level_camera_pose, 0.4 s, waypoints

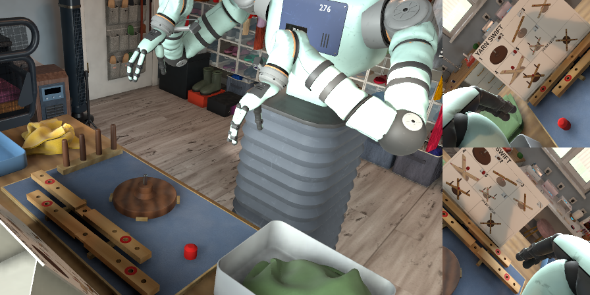R -156 350 1044, 0 100 0, -67 0 -75, 81, tips 13 -10 103, 18 89 104, 3 90 105. L 92 386 820, 0 100 0, 67 0 75, 81, tips 13 10 103, 18 -89 104, 3 -90 105. Base. Camera 678, 4 46 89, 100 -9 0
R461588511500600500433500425081t500500500i500500500m500500500 L523597455500600500567500575081t500500500i500500500m500500500 B500500500

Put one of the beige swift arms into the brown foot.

B497588501
